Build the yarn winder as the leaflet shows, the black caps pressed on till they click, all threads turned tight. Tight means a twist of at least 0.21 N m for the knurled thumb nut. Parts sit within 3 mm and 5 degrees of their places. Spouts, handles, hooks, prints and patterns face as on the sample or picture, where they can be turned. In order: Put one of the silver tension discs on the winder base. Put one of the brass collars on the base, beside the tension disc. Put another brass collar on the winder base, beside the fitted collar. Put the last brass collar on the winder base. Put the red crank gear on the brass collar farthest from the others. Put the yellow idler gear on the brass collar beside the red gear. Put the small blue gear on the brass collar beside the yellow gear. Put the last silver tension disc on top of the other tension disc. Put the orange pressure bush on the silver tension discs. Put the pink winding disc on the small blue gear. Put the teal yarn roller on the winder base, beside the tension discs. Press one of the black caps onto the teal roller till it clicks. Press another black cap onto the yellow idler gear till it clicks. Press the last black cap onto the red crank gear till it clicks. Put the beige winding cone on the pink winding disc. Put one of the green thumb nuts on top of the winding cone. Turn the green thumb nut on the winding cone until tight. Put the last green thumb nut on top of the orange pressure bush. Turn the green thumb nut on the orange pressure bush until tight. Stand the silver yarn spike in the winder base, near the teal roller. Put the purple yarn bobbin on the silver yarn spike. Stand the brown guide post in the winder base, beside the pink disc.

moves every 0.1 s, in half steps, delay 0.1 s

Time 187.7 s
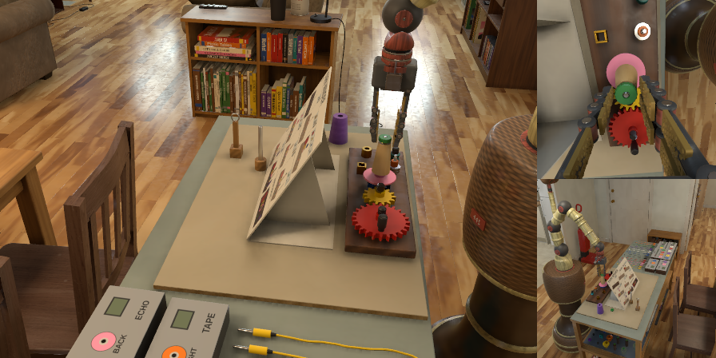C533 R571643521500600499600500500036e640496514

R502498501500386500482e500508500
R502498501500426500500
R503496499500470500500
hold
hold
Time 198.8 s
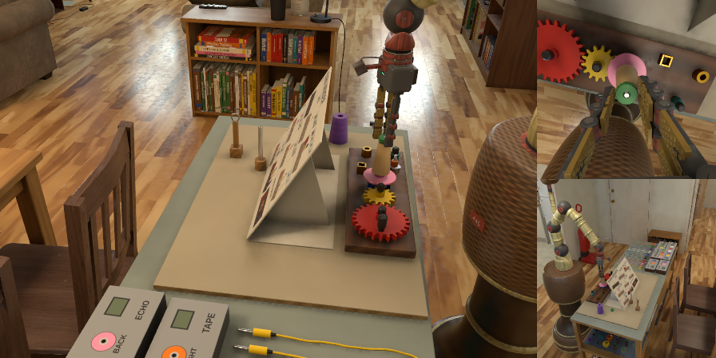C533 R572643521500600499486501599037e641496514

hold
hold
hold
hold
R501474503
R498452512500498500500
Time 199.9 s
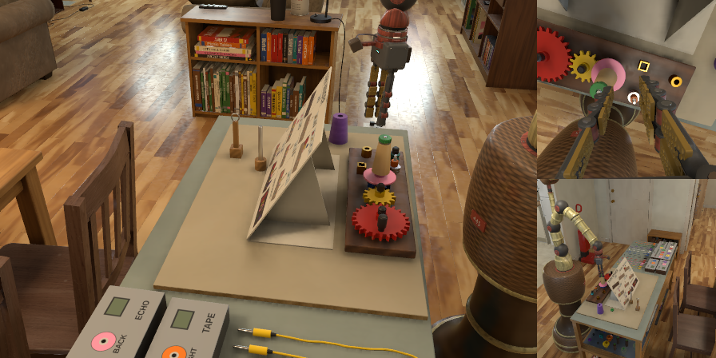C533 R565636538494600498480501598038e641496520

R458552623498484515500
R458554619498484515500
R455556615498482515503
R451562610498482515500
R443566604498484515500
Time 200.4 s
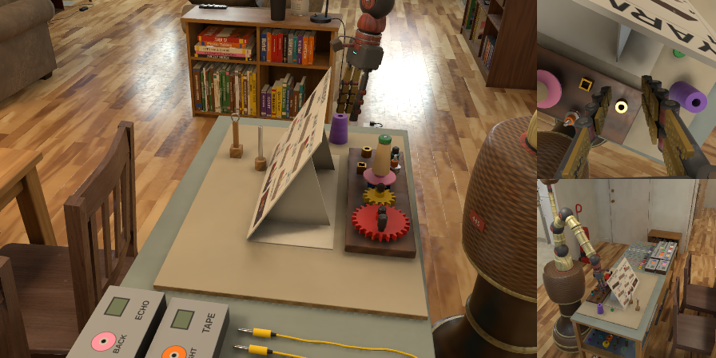C533 R553650568483598492465502594043e625508539

R434578587499492511500
R428584570500500509500
R431582541501510505500
R442568520502516504500
R464540503503514502500
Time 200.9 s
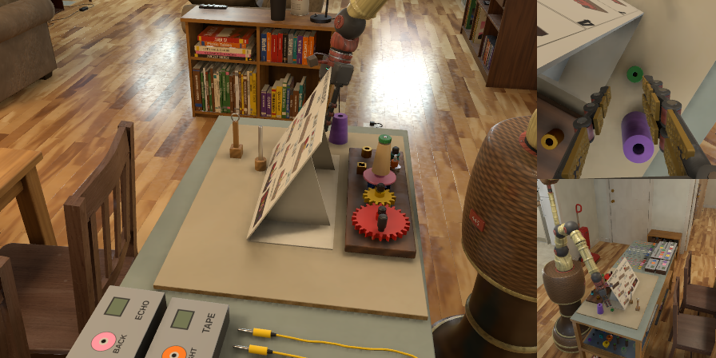C533 R538668587477597488462502593043e611523553

R485514498
hold
hold
hold
hold
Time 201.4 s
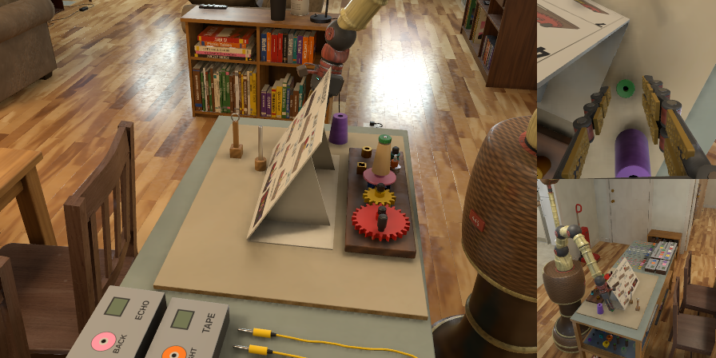C533 R533674587476597491468501595043e607528554

hold
hold
R503496495
hold
hold
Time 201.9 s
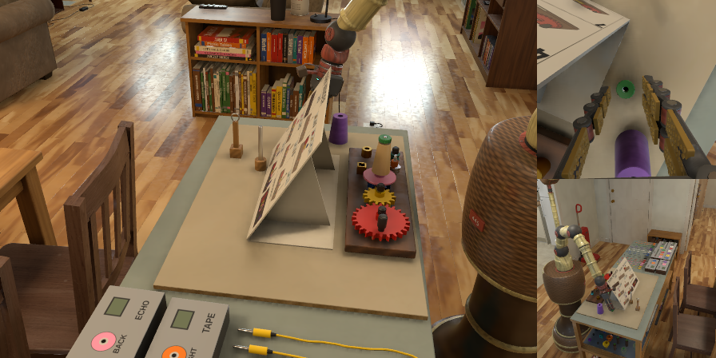C533 R533674587476597491468500595043e606528554

hold
R504516498
R504534498
R504540498
R502528501
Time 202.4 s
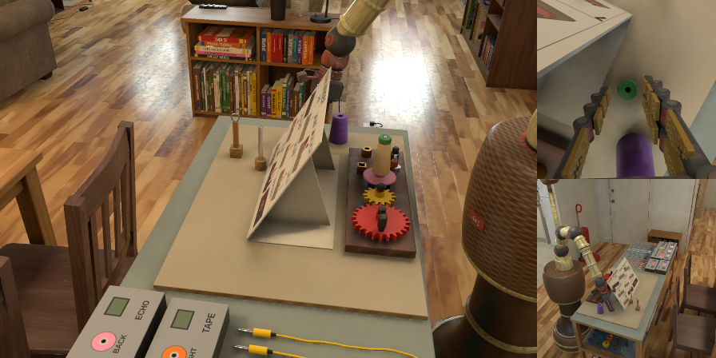C533 R533680587476597491468501595043e604531555

R503514499
hold
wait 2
R504498498500500500478
hold
hold
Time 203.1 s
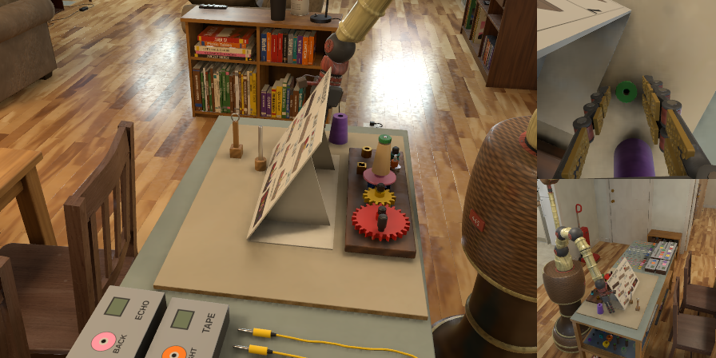C533 R533682587476597492468500595044e604533556

hold
hold
hold
hold
hold
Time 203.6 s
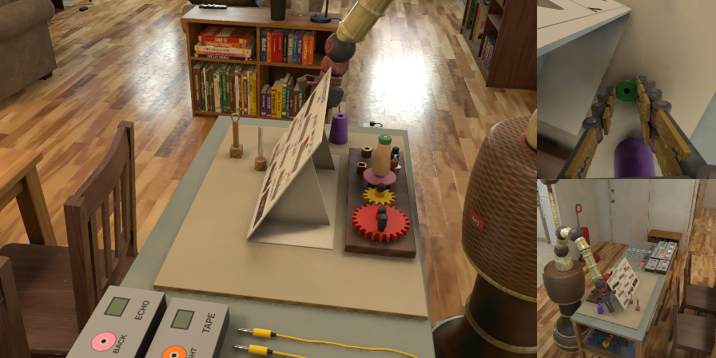C533 R533682587476597492468500595028e604533556

hold
R501498498497500501491
hold
hold
R502498497500500500500
hold
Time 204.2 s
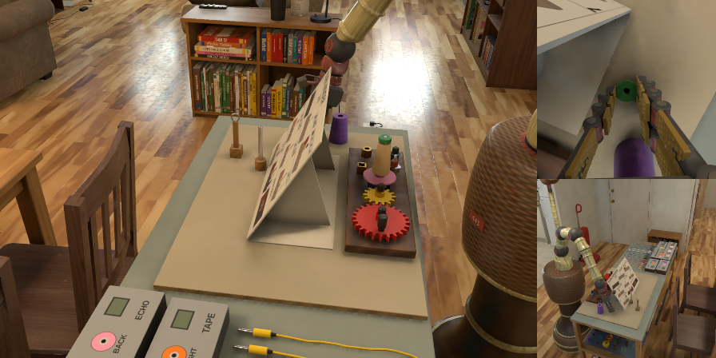C533 R533682587476597491468501595027e604533556

hold
hold
hold
R505470499
R514438499
R531406499501498503500
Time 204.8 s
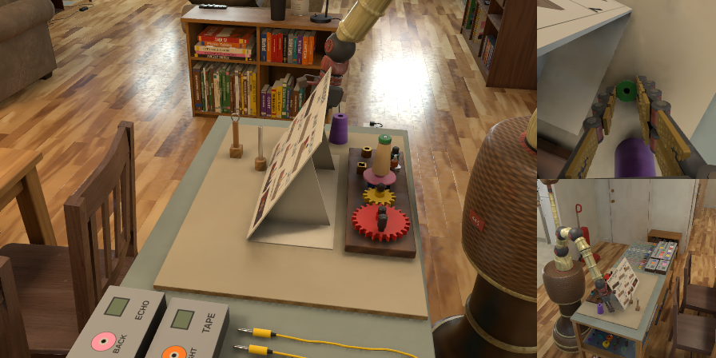C533 R533679587476597491468501595027e606529555

R551398492
R564402477499498502500
R571418460497500501500
R577444438
R579466421
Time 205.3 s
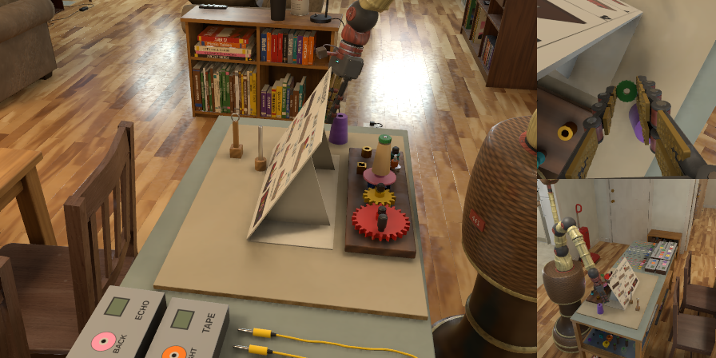C533 R546658583473596491467500594027e620514547

R580484412499500497500
R581490410
R581496410499500497500
R579498409
R580504408499500497500
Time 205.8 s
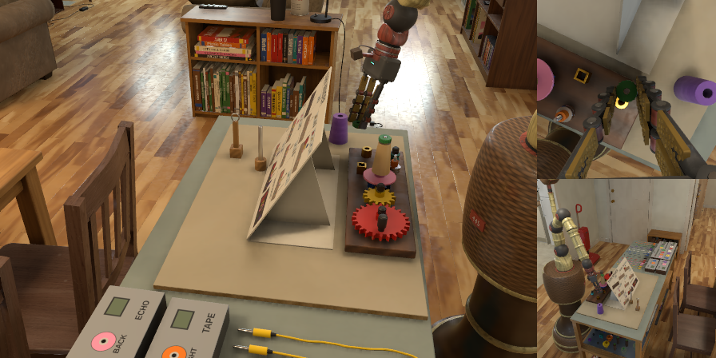C533 R568654559474596491468500595027e639503530

R578506411
R571514420499500497500
R558518434
R535514458
R514506483
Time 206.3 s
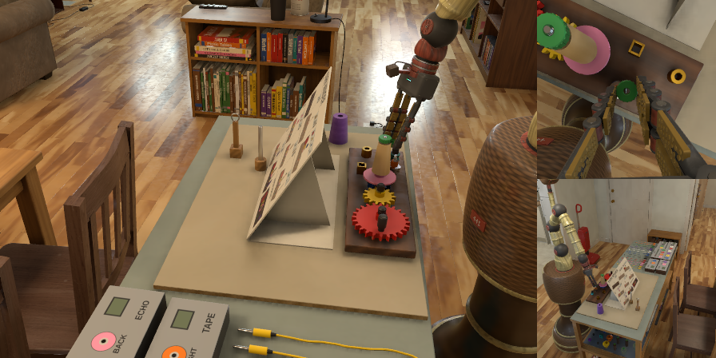C533 R584657541476597492468500595027e648500522

hold
hold
hold
hold
hold
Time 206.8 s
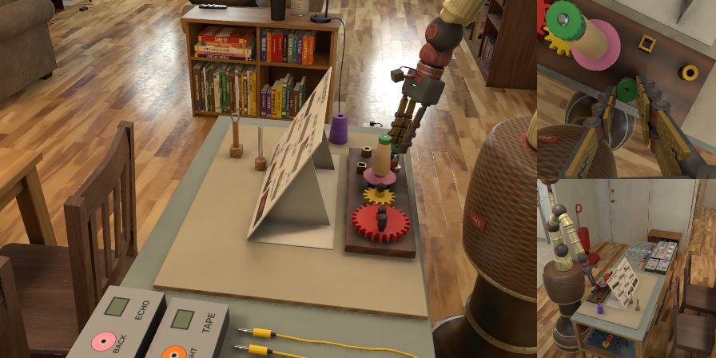C533 R585658539476597491468501595027e648501521

hold
hold
R502498501
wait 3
R503508499
R503520499
R503526499
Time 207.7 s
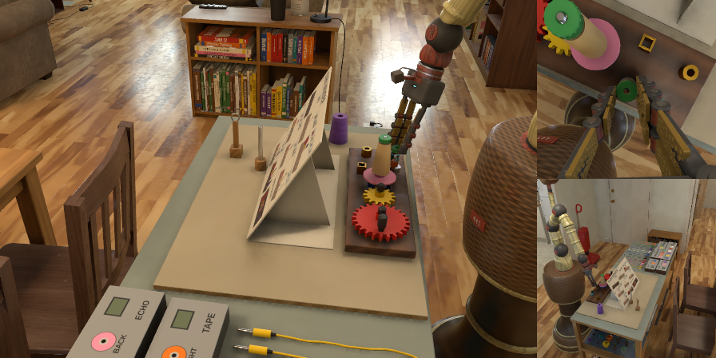C533 R585660539476597491468501595027e647502522

R502524501
R503516499
hold
hold
R504500500500500500510
R504500500501500498509
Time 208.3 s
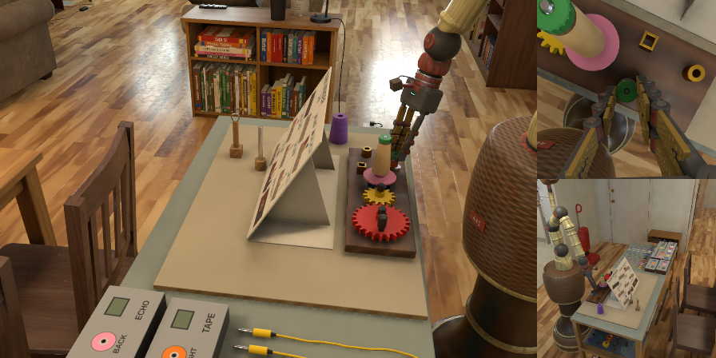C533 R585664539476597491468501595027e646505523

hold
hold
hold
hold
hold
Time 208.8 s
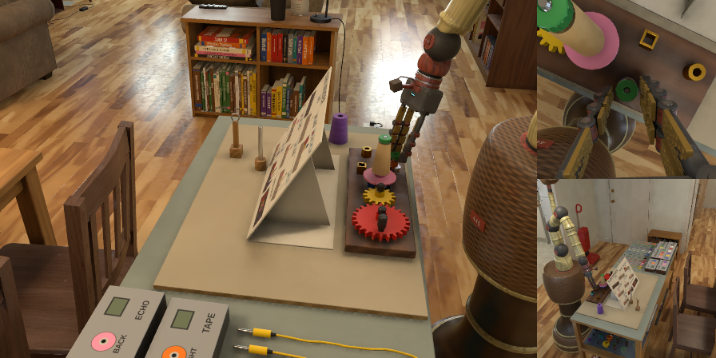C533 R585664539476597492468501595036e645504523

hold
R501498498502500497500
R498498499503500490500
R497498498503500486500
R494500499503500486500
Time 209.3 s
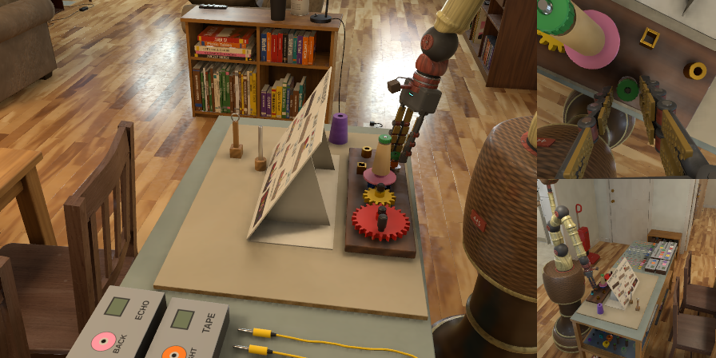C533 R585664539481598493468500595036e641503524

R497500498505500487500
R498498499505500487500
R499498497505500487500
R498498499503500486500
R499498497503500486500
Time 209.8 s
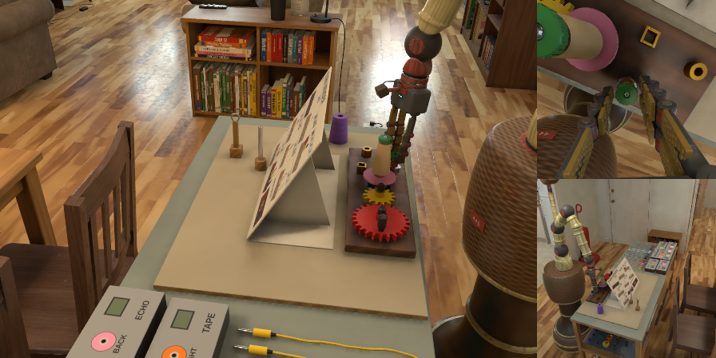C533 R584664538494600497468501595036e628500526

R498498499504500489500
R501498498504500493500
hold
hold
R502498501
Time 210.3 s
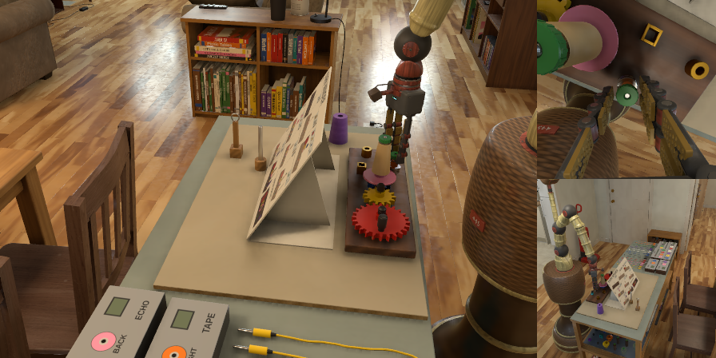C533 R583664538500600500468500595036e625500525

hold
hold
R501496498500450500500
R503496499500402500500
R503496499500378500500
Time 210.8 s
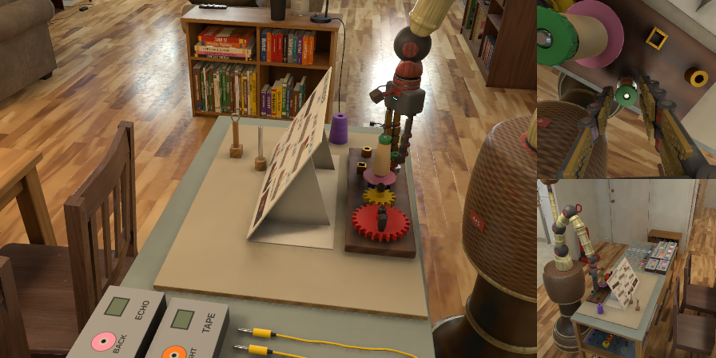C533 R583664538500600500440501580036e625500525

R503498499500376500500
R502498501500376500500
R502498501500376500500
R503496499500376500500
R503496499500376500500
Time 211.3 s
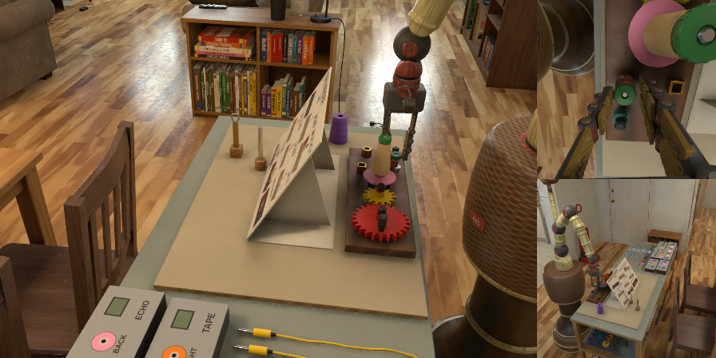C533 R583664538500600500400500494036e625501525

R503498499500376500500
R503498499500376500500
R503498499500376500500
R503496499500376500500
R503498499500376500500
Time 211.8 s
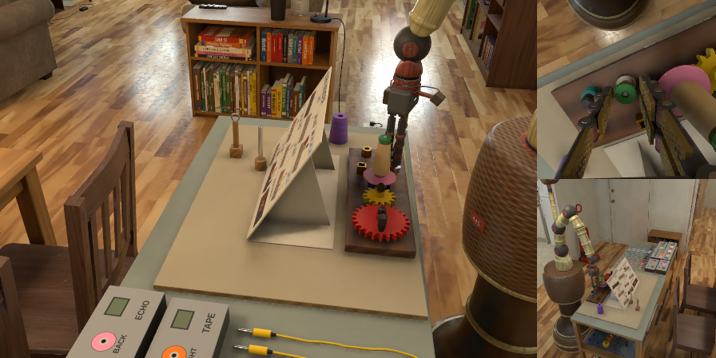C533 R583664538501600500470500405036e625501525

R501498498500376500500
R501498498500376500500
R502496501500376500500
R502496501499376502500
R502496501499376502500
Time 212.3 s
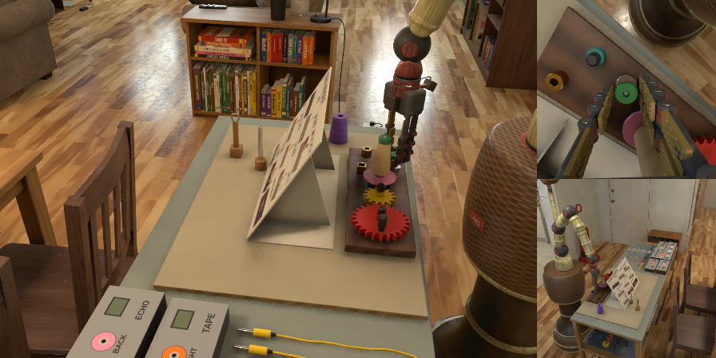C533 R583664538501600500563499422036e625501525

R503498499500376500500
R503498499500376500500
R501498498500376500500
R501496498502384501488e496498500
R503496499502424501500
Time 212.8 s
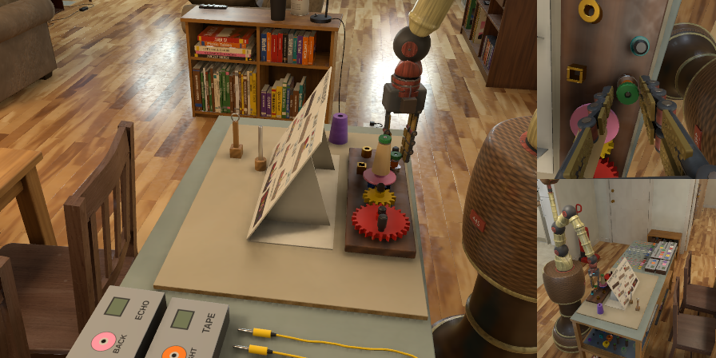C533 R583664538501600500596500529036e625501525

R503496499500468500500
hold
hold
hold
R500498500499510502500
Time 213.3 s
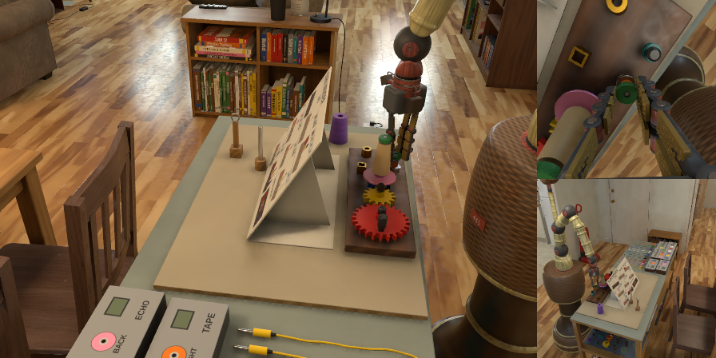C533 R584664538501600500591499542027e625501525

R500498500499550502496
R500498500502594501500
R500498500502618501500
R500498500500624500500
R500498500499626502500
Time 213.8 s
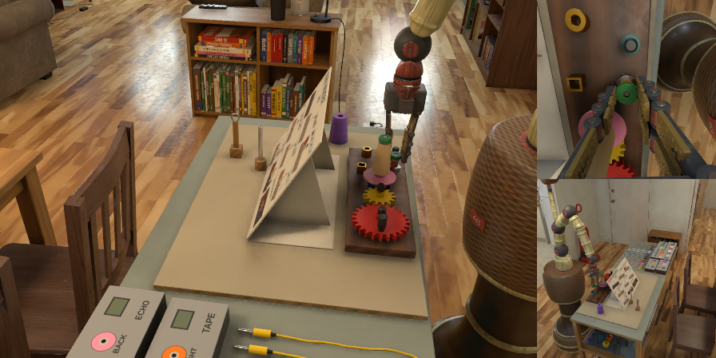C533 R584664538501600500595499468027e625501525

R500498500500624500500
R501498498500624500500
R501498498500624500500
R501498498499624502500
R501498498499624502500
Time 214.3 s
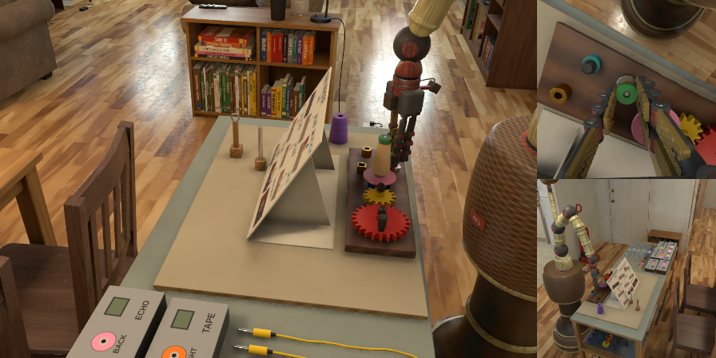C533 R583664539501600500526499403026e625501525

R501498498500624500500
R502498497500624500500
R500498496500624500500
R500498496500624500500
R500498496500624500500
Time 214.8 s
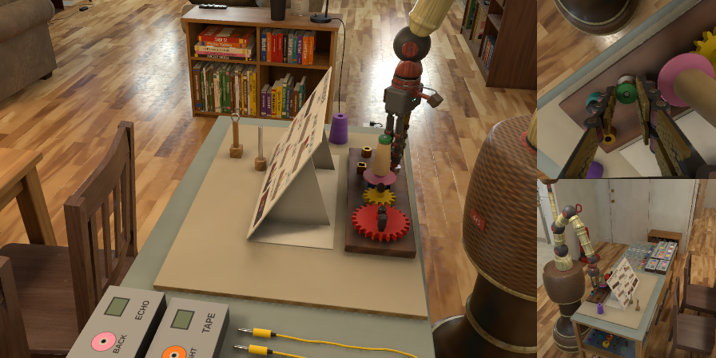C533 R584665539501600499419500441027e625501525

R500498496501624503500
R500498496501624503500
R498498496499624502500
R498498496499624502500
R498498496499624502500
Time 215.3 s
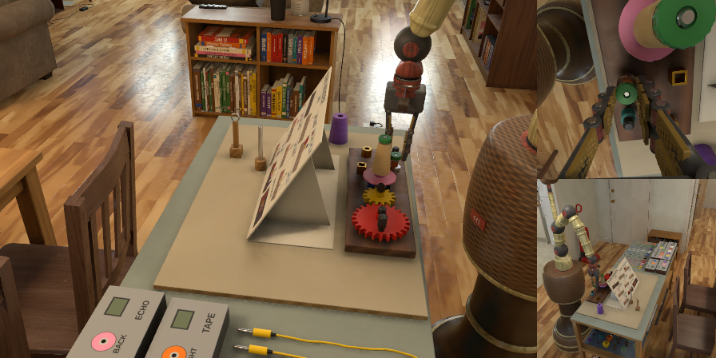C533 R584665539501600500410501544026e625501525

R498498496500624500500
R498498496499624502500
R497498498501624503500
R497498498501618503510
R497498498502576501509
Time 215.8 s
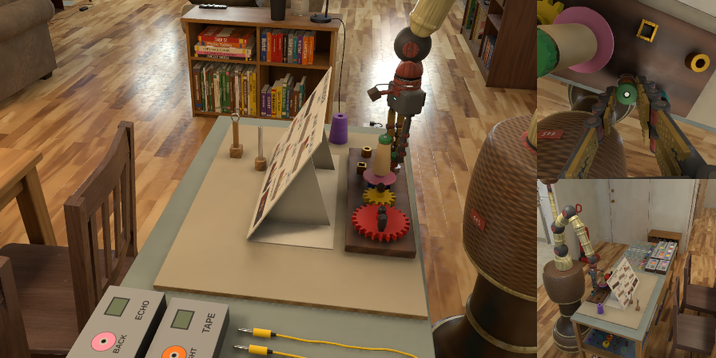C533 R584665538501600500497500600026e625501525

R497496498499532502500
R498496499
hold
hold
hold
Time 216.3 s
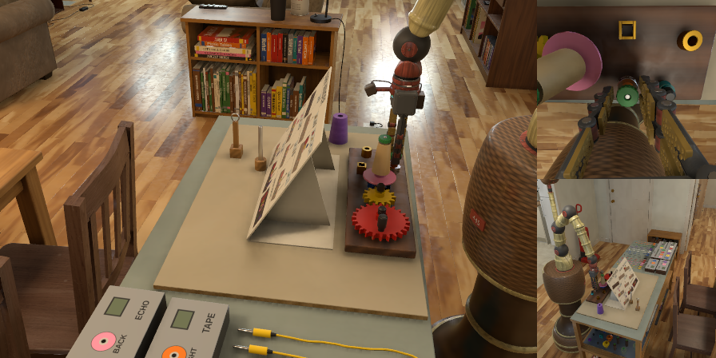C533 R583665538500600499511501599036e626501525

hold
hold
R504498500500450500500
R506498501502402501500
R506498501502378501500
R505498499500376500500
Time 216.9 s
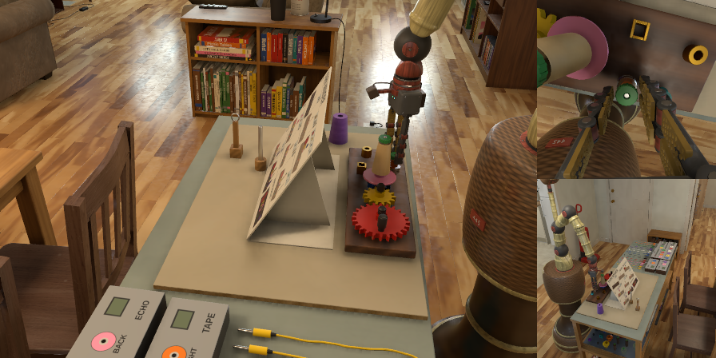C533 R584665539500600500468500595036e626501525

R503498499500376500500
R500498500500376500500
R500496500500376500500
R503496499500376500500
R503496499500376500500
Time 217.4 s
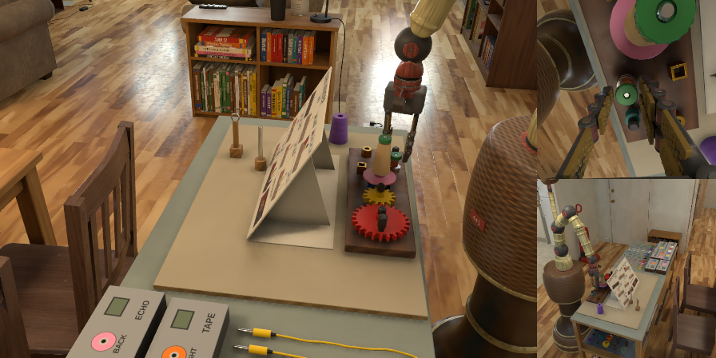C533 R584665538500600500401500515036e626501525

R503498499500376500500
R500498500500376500500
R502498501500376500500
R503496499500376500500
R503496499499376502500
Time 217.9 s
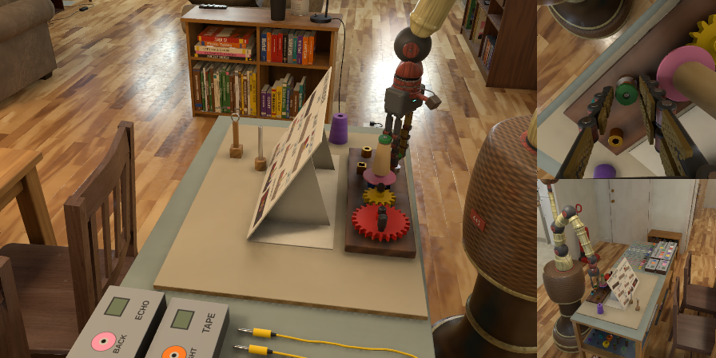C533 R584665539501600500441500419036e626501525

R503496499499376502500
R502498501500376500500
R500498500500376500500
R501498498500376500500
R503496499502376501500
